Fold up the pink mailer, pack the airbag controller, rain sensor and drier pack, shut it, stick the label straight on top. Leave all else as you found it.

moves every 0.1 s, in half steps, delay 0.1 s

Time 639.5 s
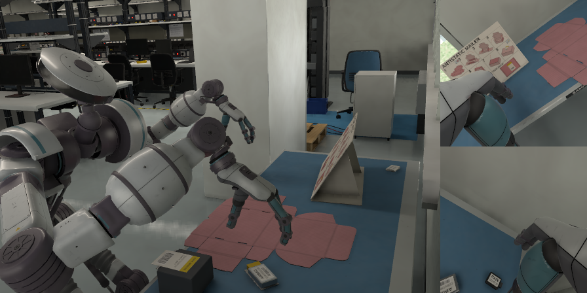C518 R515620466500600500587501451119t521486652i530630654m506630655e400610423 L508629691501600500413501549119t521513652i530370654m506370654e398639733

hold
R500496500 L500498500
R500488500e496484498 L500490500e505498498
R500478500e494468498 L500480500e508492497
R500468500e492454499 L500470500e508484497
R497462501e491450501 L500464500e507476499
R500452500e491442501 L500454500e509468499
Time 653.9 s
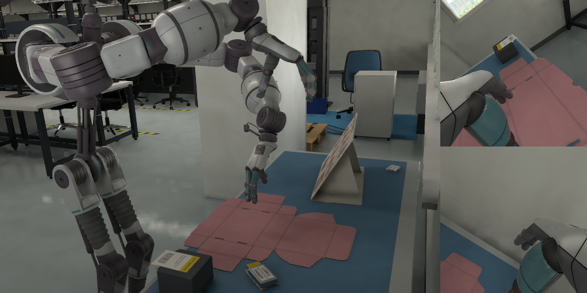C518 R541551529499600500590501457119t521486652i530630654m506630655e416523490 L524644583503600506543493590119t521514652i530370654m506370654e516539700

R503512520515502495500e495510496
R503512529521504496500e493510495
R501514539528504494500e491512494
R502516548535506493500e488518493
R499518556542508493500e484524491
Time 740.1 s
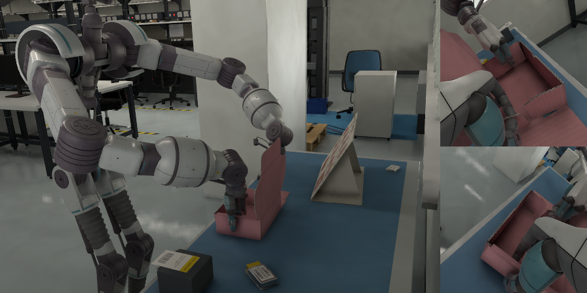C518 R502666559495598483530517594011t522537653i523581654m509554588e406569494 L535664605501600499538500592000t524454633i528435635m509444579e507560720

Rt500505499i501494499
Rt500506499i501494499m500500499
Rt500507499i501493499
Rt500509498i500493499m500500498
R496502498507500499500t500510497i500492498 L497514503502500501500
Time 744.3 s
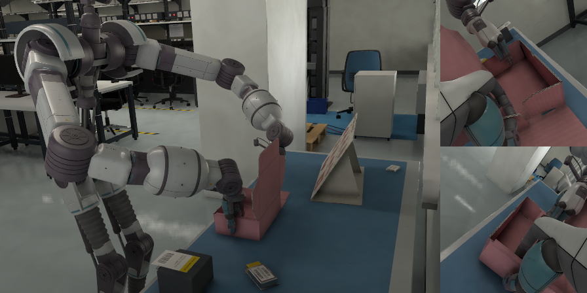C518 R501668559501600497530503595005t523536653i525567652m509556574e400575494 L535665606500600500539500592000t524453631i528435634m509444579e507561718

hold
hold
R498530495500506506500t500516496i501496498m500500506
R498520495490508509500t501525493i502488495
R499512497485506511500t501529490i503483492
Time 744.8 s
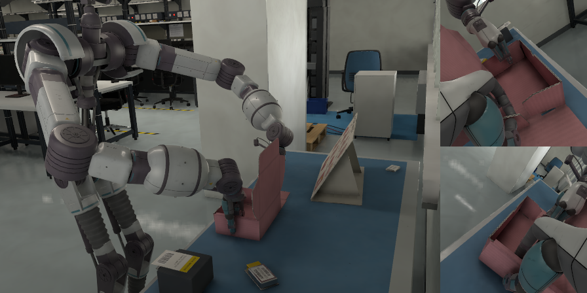C518 R501668558499600493532506594003t523538653i525567652m509556574e402572494 L535665606500600500538500592000t524453631i528435634m509444579e507561719

R500506500483504510500t502529490
R500504504484502508500i503483492m500500505 L498526504502500501500
R502502505484500508500i503483493
R501500503
R502500501
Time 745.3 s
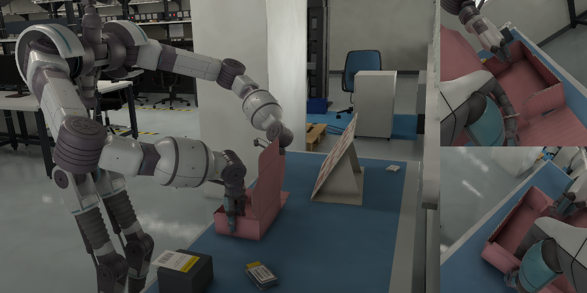C518 R501667558492597478533524591000t523542653i525566651m509556578e408568495 L535665606500600500538500592000t524454631i528435634m509444579e507561719

R499500497512500498500
R499500497522500494500e468512489
R498500495532500489500
R499496493535500488500
R499498491527500492500t502529489i503486493
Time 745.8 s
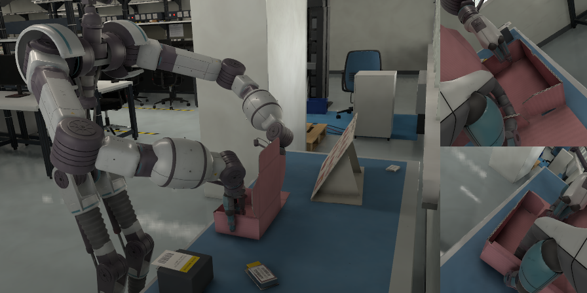C518 R501666558497600491533509594001t523539653i526563651m509559579e401572493 L535665606500600499538501592000t524454631i528435634m509444579e507561719

Rt502531488
R501500498i502488494
Rt502531488
hold
Ri502489495
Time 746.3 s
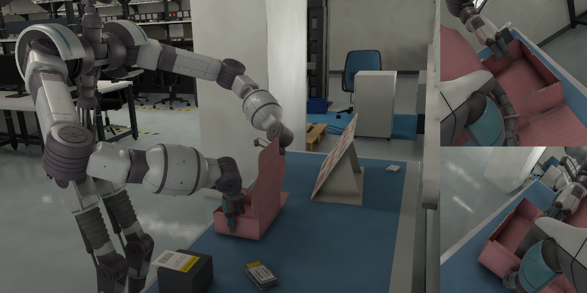C518 R501666558500600498533502594002t523538654i526562651m509559579e399573493 L535665605500600499538501592000t523453631i528435634m509444579e507561719

Rt502532488
R500502500
hold
Rt501527491i501493497
R502500501505496498500t501523492i501496498
R502504501t501521493i500499499
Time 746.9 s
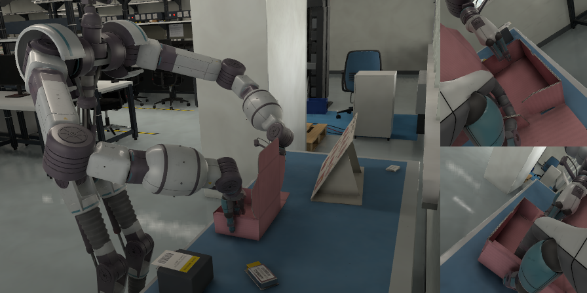C518 R501666558500600498532502595003t523538654i526563651m509559579e399573493 L535665605500600500539500592000t523453631i528435634m509444579e507561719

R502512501504496500500t500519494i500501500
R502518501t500518495
R502520501t500517495i500501500
R502522501504502500500t500517495m500498500
R502524501t500516495
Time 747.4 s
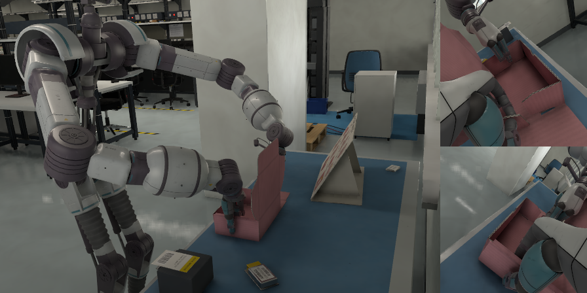C518 R501667558500600498530502595005t524537654i526566651m509558578e399574494 L535665605500600500538500592000t523453631i528435634m509444579e507561719

R502526501i500500501
Rt499516496i500498500e501508503
Rt499516496i500498500
hold
hold
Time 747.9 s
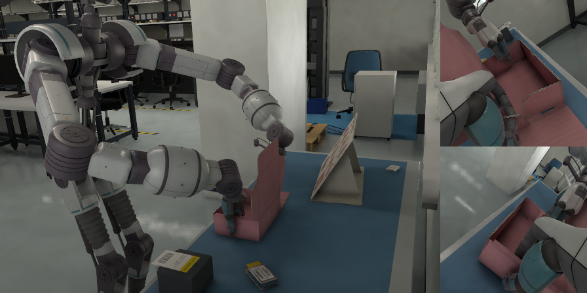C518 R501668558500600498531502595005t524536654i525565652m509558577e400573493 L535665605500600500538500592000t523453631i528435634m509444579e507561718

R501530498t499516496i500499499
R501534498
R501536498
hold
hold
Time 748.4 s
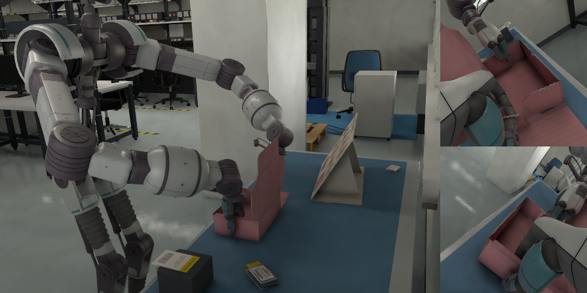C518 R501668558500600497531503595006t524535654i525565651m509557576e401574494 L535665606500600500538500592000t523453631i528434635m509444579e507561718

hold
R499540497
R499544497
R499546497
hold
L499524502
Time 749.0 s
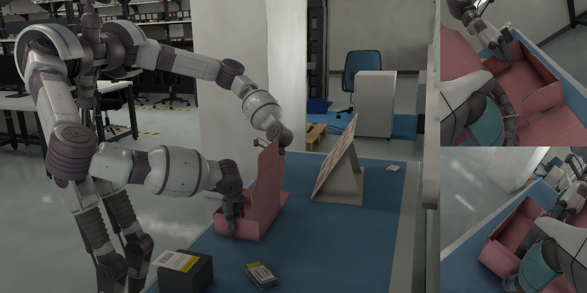C518 R501669558501600496531503595007t524534654i526565651m509557574e401574494 L535665606500600500538500592000t523453631i528434635m509444579e507561718

R498542495
hold
hold
Rt499517496i500501501
Ri500502501
Rt499516497
hold
Rt498515497i499501500
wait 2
R506506496500500500500i500501501 L506506496500500500500
hold
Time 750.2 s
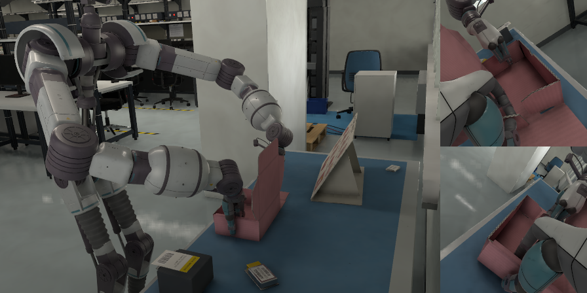C518 R501669558501600496530504595008t524533654i525567652m509556574e401573494 L534665606500600500538500592000t523453631i528435635m509444579e507561719

Rt499514497
hold
L497508501502500501500
hold
hold
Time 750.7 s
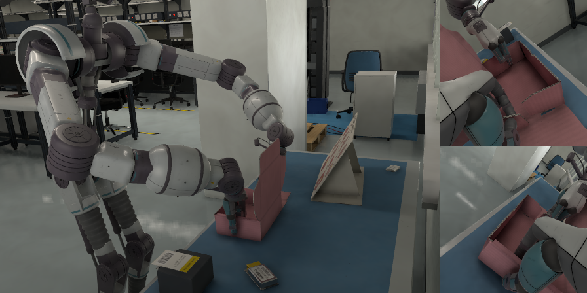C518 R502668557501600494530505595007t524536654i525568653m509558577e401573493 L535664605500600499538501592000t523453632i528434636m509444579e507561719

hold
R492534503510502502500 L496520505t503486493i503515490
R488552502516502504500 L493526506t503489495i503512492
R485554500 L493528506t502491496i502510494
R486554498509500504500m500499503 L494528504504502502500t503492497i502509495
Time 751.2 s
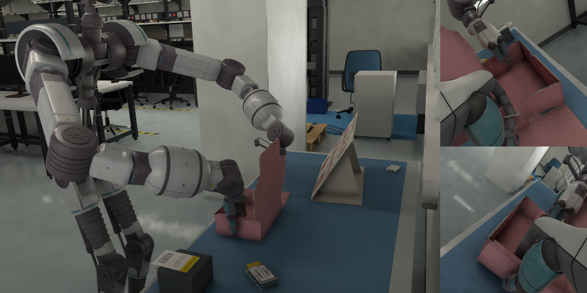C518 R503668558501600499531501595009t523533655i525568653m509557575e401575495 L535665606500600499538501592000t523453631i528434635m509444579e506561719

Lt502493498i501508496
Lt502494499i501507497
Lt502495499
Li501506497
Lt502495500
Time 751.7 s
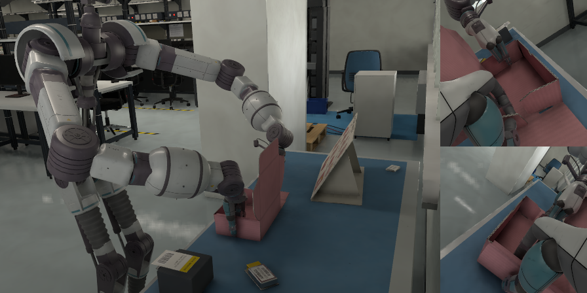C518 R502669559500600498531502595010t522531655i525568653m509556573e401575495 L534666606500600500539500592000t523453631i528434635m509444578e507562718

Rt500518496i500499499 Li501505498
R490536494503504503500t501527493i502491496m500499507 Lt502496500
R491522494493508506500t502536488i503482491
R493514497488508508500t502537487i503483492m500500506e512480496
R494508500485504509500t503535488
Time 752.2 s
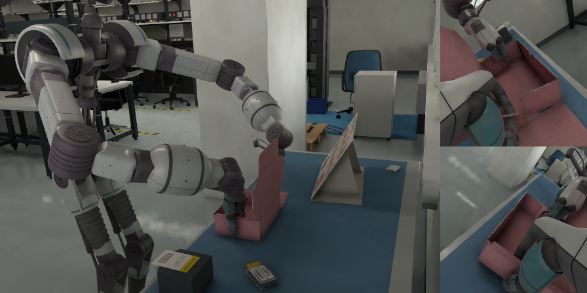C518 R501669558496599490533511594004t521536654i526563651m509556574e404572494 L534666606500600500539500592000t523454632i528435635m509444577e507562719

R495504502485502509500m500500505
R498500506486500507500
R501498503491500505500t503530489
R499500502
R498502499510500497500t503529489
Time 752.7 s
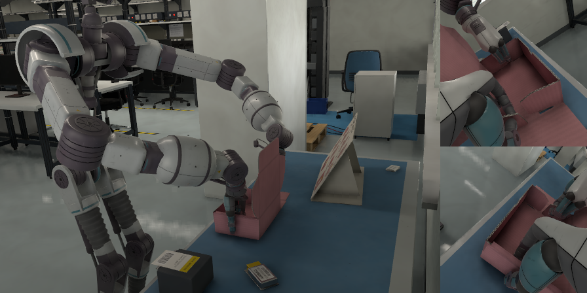C518 R501668558491597479533523592000t522539653i526563651m509556579e408568495 L535666606500600500539500592000t523454632i528434635m509444578e507562719

R497500497520500493500i503485493
R496500494530500490500
R497496492537500489500
R497498492530502490500t503532489i501487494
Rt503534488i501489495m500497500
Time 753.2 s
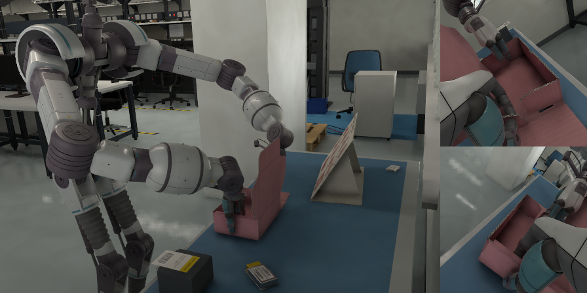C518 R500667558498600498533503594004t522535654i527559650m508560580e400573493 L535666605500600500539500592000t523454632i528435635m509443578e507561719

R501500498510502497500i501491496m500497500
hold
R500502500
Rm500497500
hold
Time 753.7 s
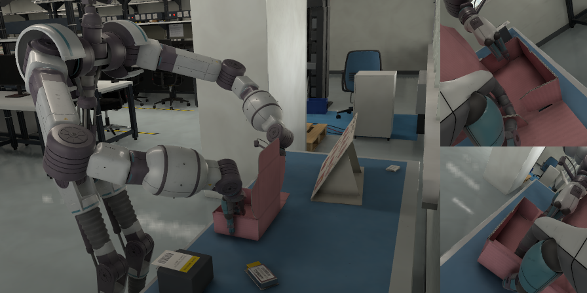C518 R501667557499600499534501594005t522534654i527559650m508560581e399573493 L535666605500600500539500592000t523454632i528435635m509443578e507561719

hold
R501502503507498499500t503533489i501494497
R501502503507494499500t503529491i500497498
R501508503t503526492i500500499
R501516503t502524493i499502500e500510504
R501520503t502522494i500503501
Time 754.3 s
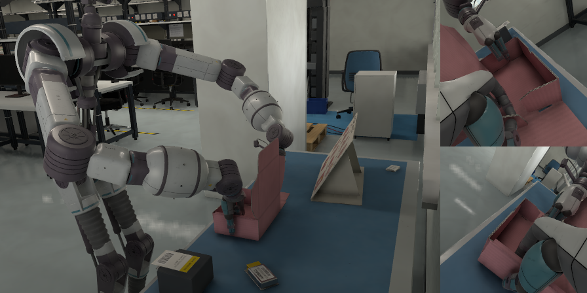C518 R501668557500600499531501595005t522534654i526560650m508560581e399574493 L535666605500600500539500592000t523454632i528435635m509443578e507561718

R501518503t502521494
R501520503t502520495i500502501
R501522503t500519495i499501501m500497500
R501522503
Rt500518495
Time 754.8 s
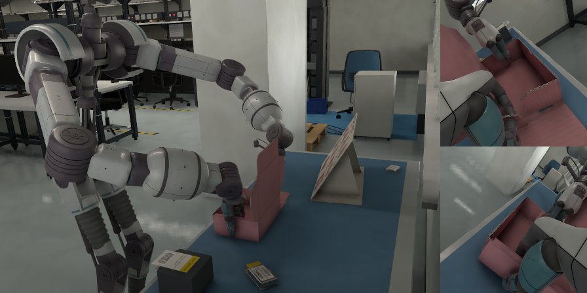C518 R501669558500600499531501595007t523535654i526564651m508560580e400574494 L535666605500600500539499592000t523454632i528435635m509443578e507561718

hold
Rt500518496m500497500
R504502500500500500500 L504504500500500500500
R504502500i500501500
hold
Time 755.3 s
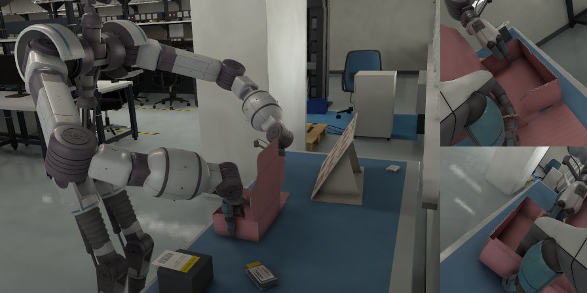C518 R501669557499600497531503595006t523535654i526564652m508559580e401574494 L535666605501600501539499592000t523454632i528435636m509444578e507561718

L502504501
R500504500
hold
hold
hold
R498508499509502499500 L499512502t502494498i501506497
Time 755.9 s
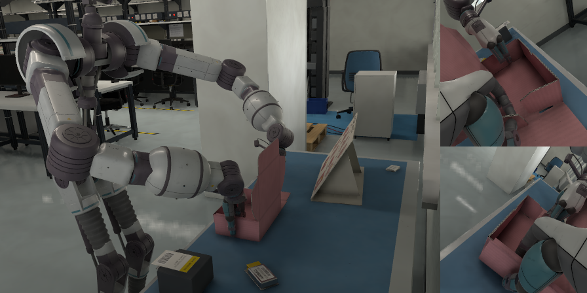C518 R501669557499600497530503595006t523535654i526564652m508559580e401574494 L535665605501600500539500592000t523454633i528435636m509444579e507561718

R498512499512502496500 L498516504499498502500t502493498i501506496
L498516504
hold
Li501506496
L498516504
hold
